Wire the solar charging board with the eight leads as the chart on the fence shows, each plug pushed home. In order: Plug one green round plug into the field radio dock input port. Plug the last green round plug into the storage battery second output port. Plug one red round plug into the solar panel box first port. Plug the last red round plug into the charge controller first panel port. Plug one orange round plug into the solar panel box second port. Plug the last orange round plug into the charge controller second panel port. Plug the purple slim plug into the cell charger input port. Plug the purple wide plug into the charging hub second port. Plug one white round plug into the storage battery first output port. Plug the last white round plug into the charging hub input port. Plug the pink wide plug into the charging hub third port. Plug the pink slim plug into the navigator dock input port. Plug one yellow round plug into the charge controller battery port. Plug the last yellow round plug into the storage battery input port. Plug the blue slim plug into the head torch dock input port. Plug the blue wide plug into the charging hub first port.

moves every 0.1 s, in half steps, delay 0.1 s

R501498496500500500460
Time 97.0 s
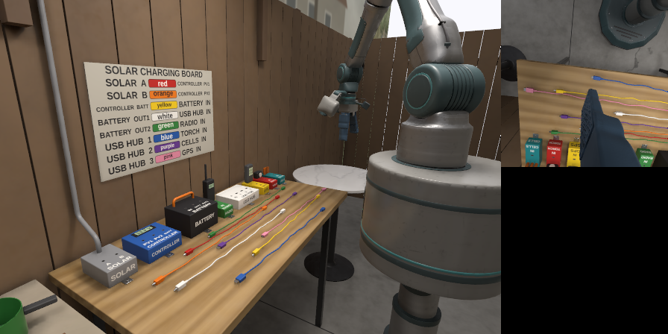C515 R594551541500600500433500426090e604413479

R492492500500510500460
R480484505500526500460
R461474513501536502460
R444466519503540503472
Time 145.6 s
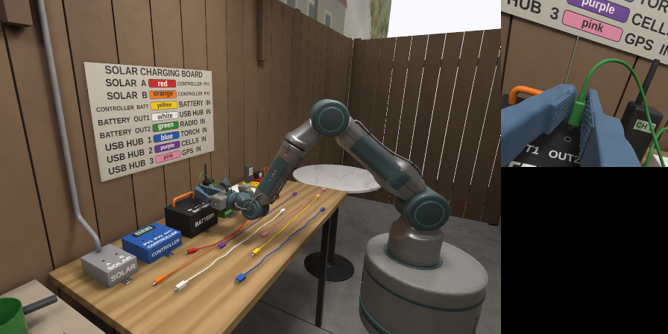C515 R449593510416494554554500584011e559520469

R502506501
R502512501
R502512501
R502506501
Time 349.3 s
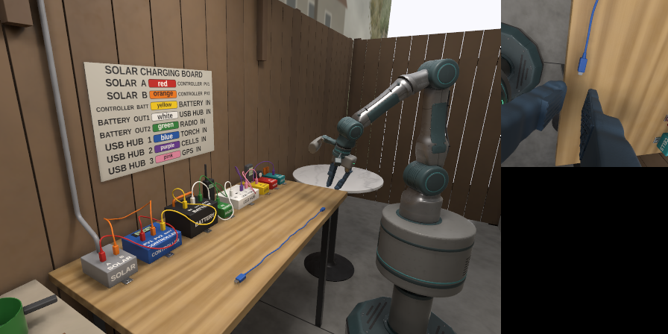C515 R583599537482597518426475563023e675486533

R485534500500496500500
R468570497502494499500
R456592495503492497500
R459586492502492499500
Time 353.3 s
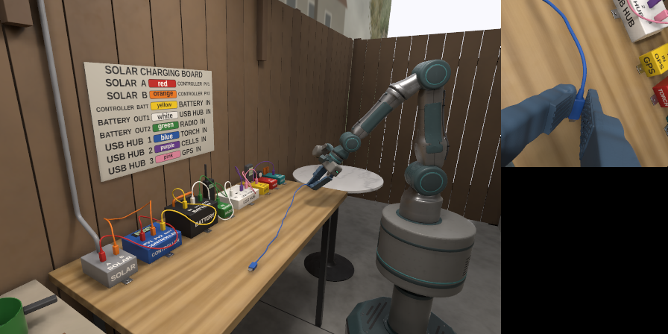C515 R564605553439579510480472594012e670487536

R482488549490528526500
R483486551492528527500
R481486551495528526500
R481484551497530526500
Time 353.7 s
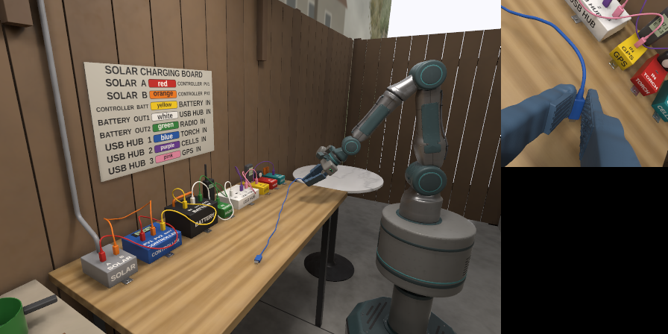C515 R560603563429568518503477597012e667487537

R481486551497530526500
R482484553498530527500
R482484553500528527500
R482484555502528528500
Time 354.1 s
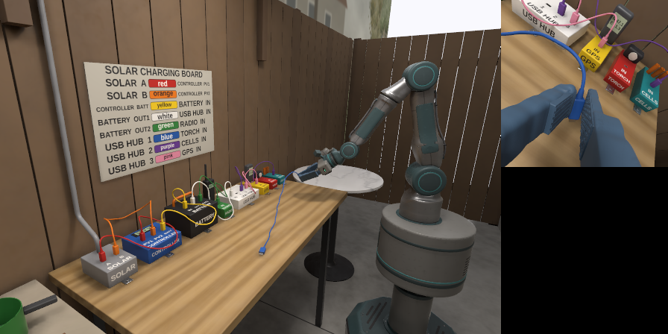C515 R556600574423555533527482594012e662488539

R482484555502528528500
R482482555504530528500
R482482553507530527500
R480484553509528526500
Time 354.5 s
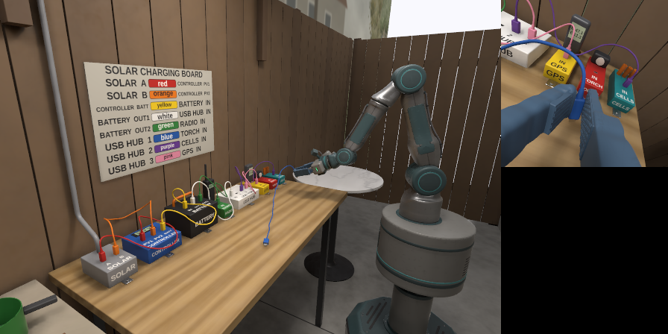C515 R552597584422541547546487588012e652490541

R471490556511528526500
R459498561511528526500
R442510564510524522500
R427520564509520519500
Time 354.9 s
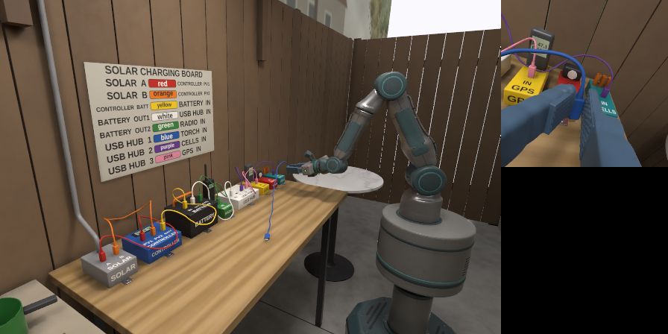C515 R546596596427523565565491576012e637497544

R419526562508516517500
R417530557506512514500
R415530554505508512500
R421530550502504509500
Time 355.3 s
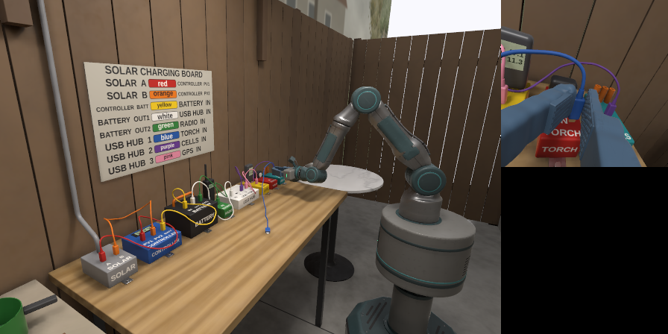C515 R528602610434510575575495566012e617510550

R449518533500502506500
hold
hold
hold
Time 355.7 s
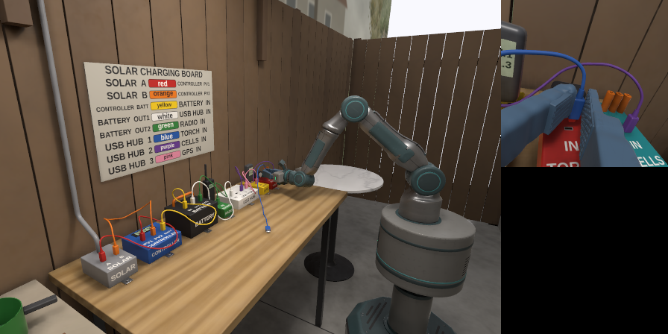C515 R519606616435507576576498565012e608519554

hold
hold
R502504501
R500512500
R500512500500502500500
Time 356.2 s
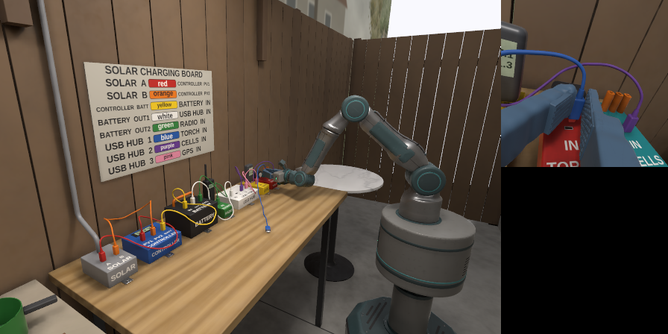C515 R519606616435507576576498565012e608519554

R502508499
R502504499
R502506501
R502512501
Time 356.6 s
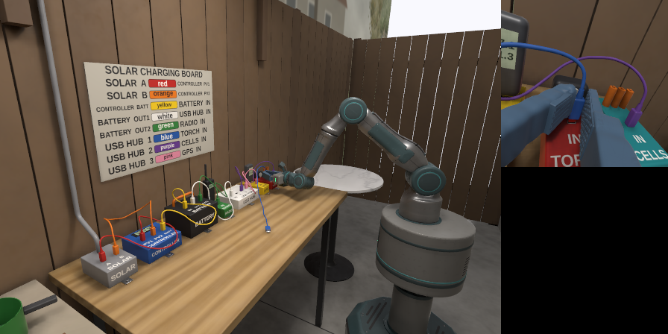C515 R519609616436507577577498564012e606521554

R502520501
R502526501
R502530501
R502528501
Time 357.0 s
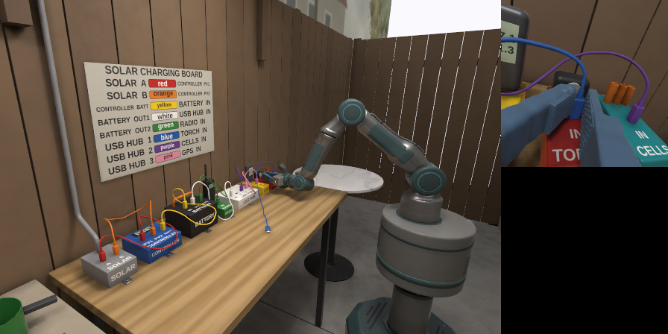C515 R519610616436505577577498564012e605523554

R500526500
R500518500
R500508500
R500502500
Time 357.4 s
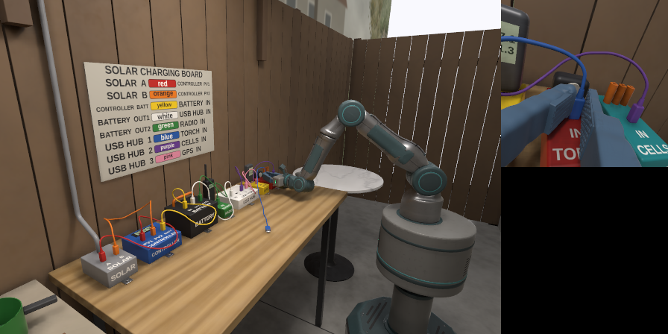C515 R520610616436505577577499564012e604524554

R502496501
R502496501
hold
hold
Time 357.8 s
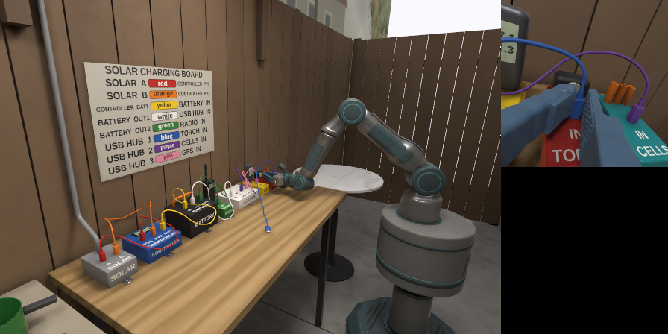C515 R519610616436507576577498564012e606522554

R502496501500500500510
R502496501500500500506
hold
hold
R506494495
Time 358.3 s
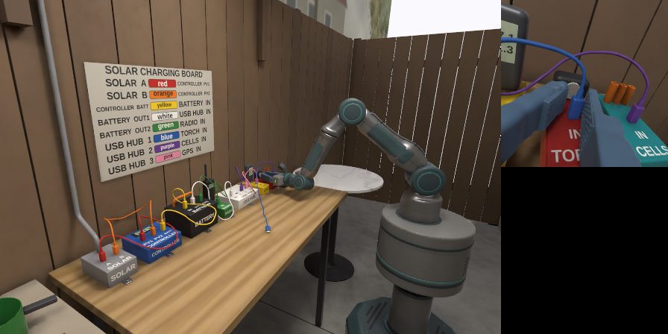C515 R519610616436508577577498564018e606522554

R514492487
R525484478
R534474468
R537454461498496499500
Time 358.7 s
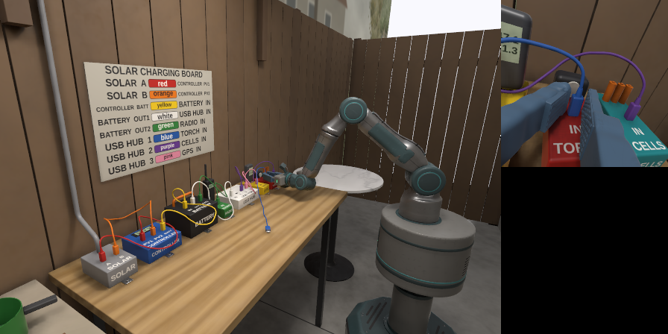C515 R521610614436508576577497564018e607520553

R536432456491490495500
R529430452486484492508
R518452445482478484500
R505482439479474479500
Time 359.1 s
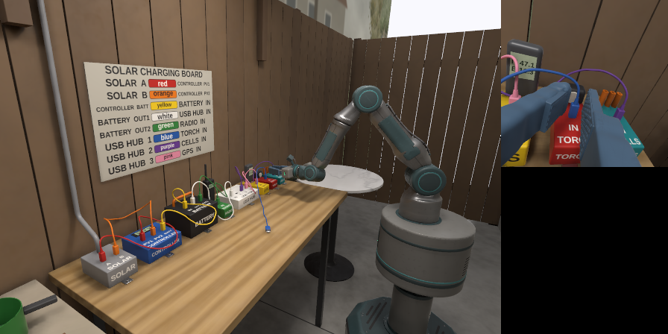C515 R528598605432513572572499569019e620507547

R500496435480474477500
R499502433482474476500
R497502430482472476500
R497502430485472475500
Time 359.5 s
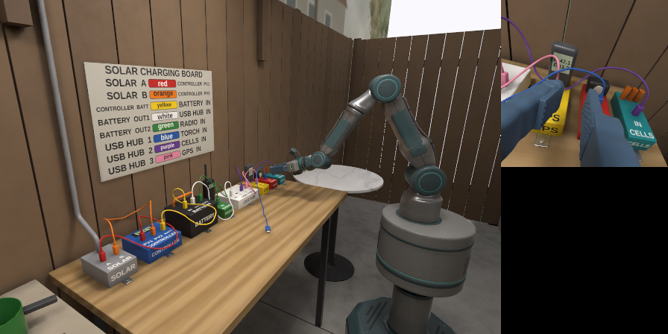C515 R528596592424533556559499581026e633498544

R499500431485472475500
R500502429486470475500
R500500429486470475500
R500500429489470474500
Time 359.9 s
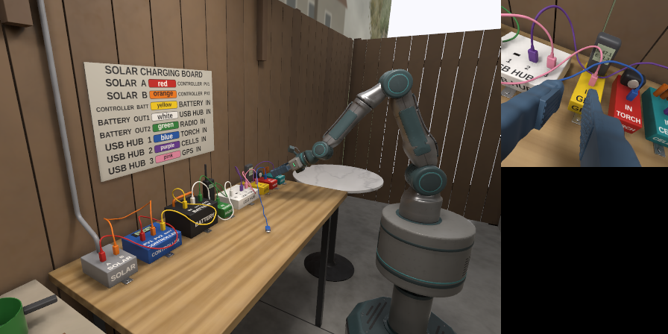C515 R527597579422550538544500590026e641494542

R500500429491470474500
R501500432491472474500
R503500432493472473500
R502498430493470473500
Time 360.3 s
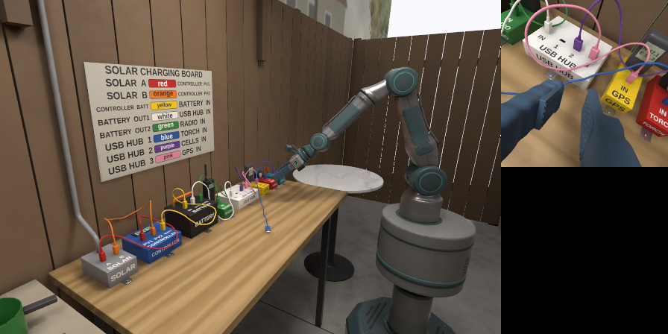C515 R526598563428567516522501598026e645493540

R502498430495470474500
R503498434495470474500
R504498437498470472500
R503498438500470473500
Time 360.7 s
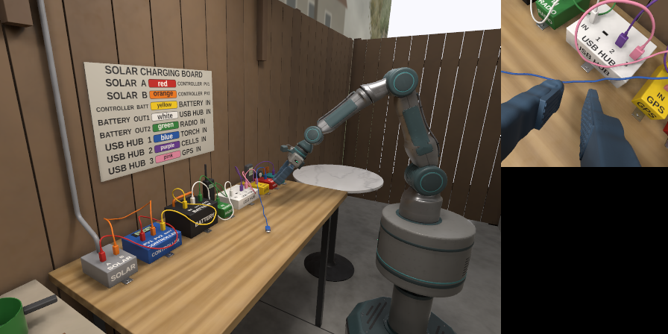C515 R526599549440580500502502600026e643493539

R505500441500470473500
R506500443500472473500
R506498445502472473500
R506498445504472472500
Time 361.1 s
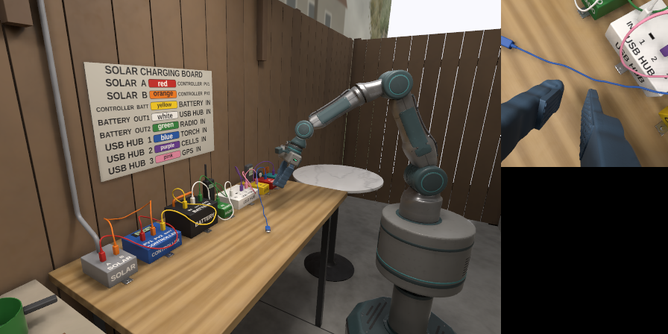C515 R526599539456589490484503599026e637496537

R505498447504472472500
R506498450504472472500
R508498452506472473500
R507498454506474473500
